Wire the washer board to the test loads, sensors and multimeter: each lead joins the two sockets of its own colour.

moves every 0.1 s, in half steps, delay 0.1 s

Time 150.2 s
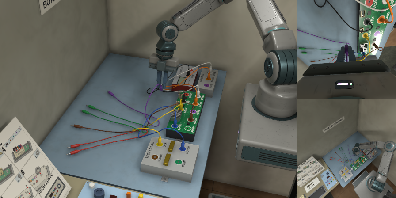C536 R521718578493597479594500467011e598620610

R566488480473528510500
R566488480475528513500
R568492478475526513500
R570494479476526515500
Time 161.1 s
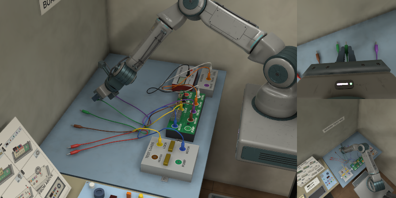C536 R452733581446577535554500584010e544630580

R587474460478516469500
R588480462478514471500
R587482460478514471500
R585482459476516470500e534476522
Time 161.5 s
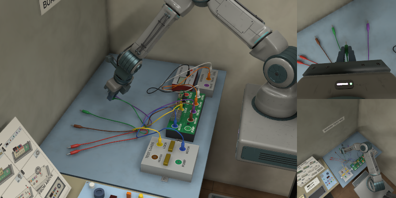C536 R470727572467591527563500578010e550616578

R584480461475516472500e537484529
R586482462474514472500
R586482462474514472500
R584482463473514474500
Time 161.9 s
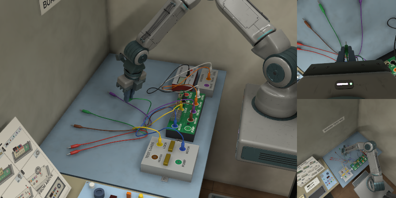C536 R488723564488599512571500570010e558611583

R586482464473516476500
R586482464473516476500
R585484466471514475500e544508541
R585484466470514477500e545514545
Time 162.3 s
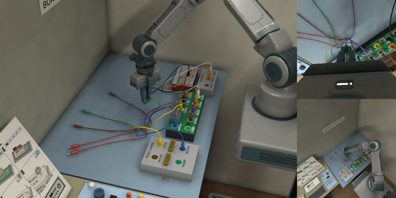C536 R506719556506600493579500562010e566609588

R585484468470514477500
R585486466470514479500
R585486466468516479500
R587488468468516479500
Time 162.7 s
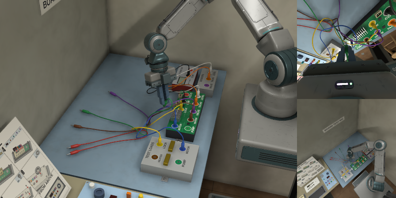C536 R524716549519593470585500553010e576611597

R585498470467514481500
R580512471469514483500
R560538478474512486500
R538562488481508492500
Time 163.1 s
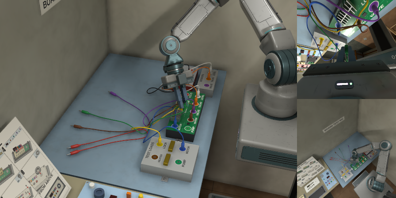C536 R541717542526581447590499543010e588617606

R515564495491504496500
R504552499
R500528500
R500510500
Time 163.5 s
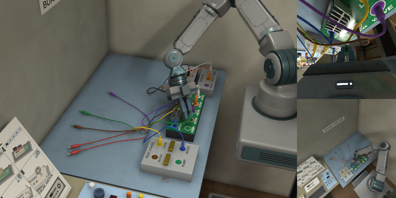C536 R545729541527576441591499541010e588629611

hold
hold
hold
R500506500
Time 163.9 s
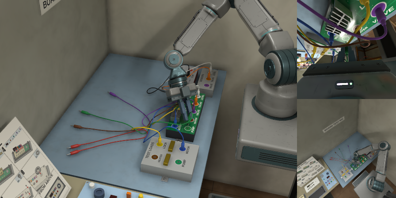C536 R545729541527577442591499541010e587629611

R500514500
R500514500
R500510500
R500510500
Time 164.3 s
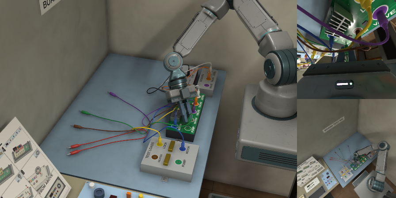C536 R545732541527577442591499541010e586631612

R500510500
R500506500
hold
hold
R500510500e501514504
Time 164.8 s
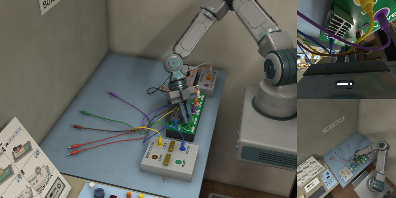C536 R545733541527577442591499541010e586632612

R500518500e499524506
R500526500e491522502
R500528500
R500524500
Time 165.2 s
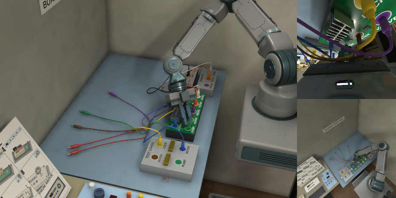C536 R545735541527576441591499541010e586635613

R500518500502500500500
hold
hold
hold
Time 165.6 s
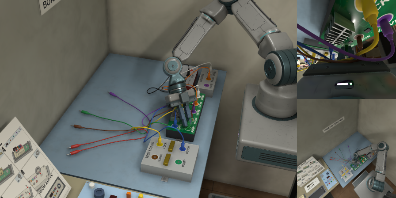C536 R545736541528576441591499541010e585636613

R500508500
R502500500
R502498500
hold
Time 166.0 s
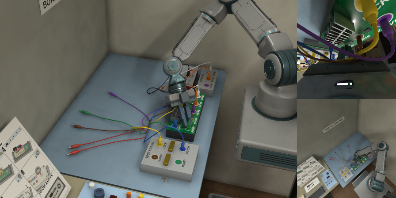C536 R545736541527576441591499541010e585636613

R500496500
hold
R500496500500500500512
hold
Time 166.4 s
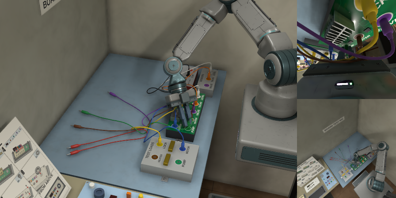C536 R545736541527577442591499541010e585635612

hold
hold
R500498502
R495474515
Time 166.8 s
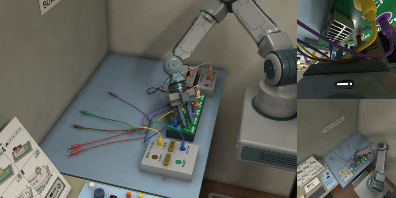C536 R545736541527577442591499541022e586634612

R485448530502498500500
R477430540511494505500
R468432542520488511500
R445460535528486514500
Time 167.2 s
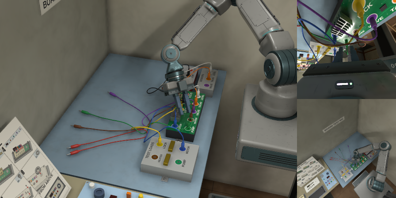C536 R541724548526580447590499544022e589627611

R423494526530484515500
R411512521531484517500
R411512521531484519500
R415510522530484521500
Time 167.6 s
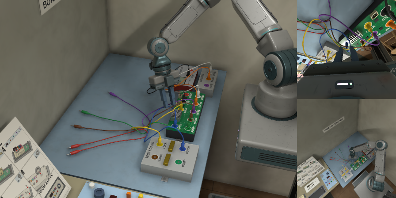C536 R524723554521593469584499554022e579617602

R413510524530484523500e447490462
R411510523528484523500
R413510522528484523500
R413510522527482524500
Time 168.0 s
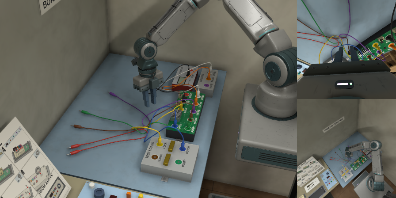C536 R506725559508599491577499563022e567615594

R413510522527482526500
R415510522527484526500
R415508522525484526500e463504465
R413510522525484528500e464508467
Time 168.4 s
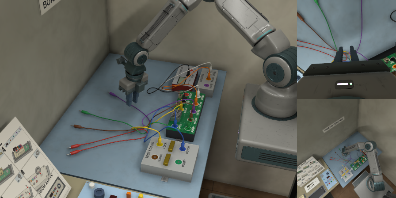C536 R487727563490599510568499573022e558614585

R415512522524484530500e464510467
R415510522522484529500
R415510522520484529500
R415512522520484531500
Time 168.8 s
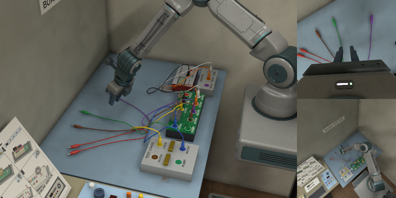C536 R469729568468592524559500581022e550616578

R415512522520484531500e470536485
R418512521520484531500e474548498
R419518523517484533500e477558509
R426530520515484532500e480574518
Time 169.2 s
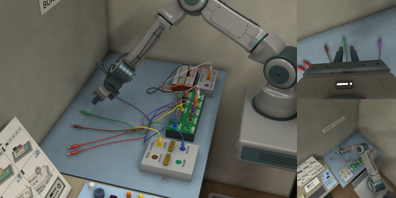C536 R450731572446578531549500587022e544623574

R439544517514486530500e484588525
R465550511510490519500e489578522
R489548506504496509500
R500530502
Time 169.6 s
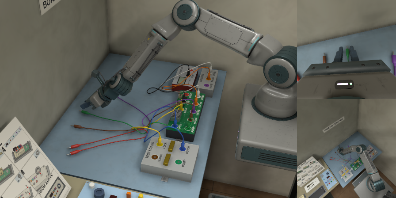C536 R439740575431565531541499591022e540639578

hold
hold
hold
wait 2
R500518500500498500500
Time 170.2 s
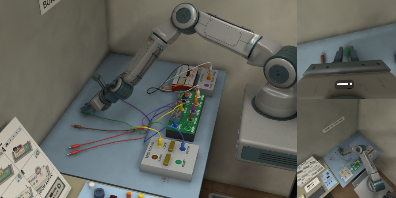C536 R439742575430564531541500591022e539643579

R500532502
R500532502500498500500
R500520500
R500508500
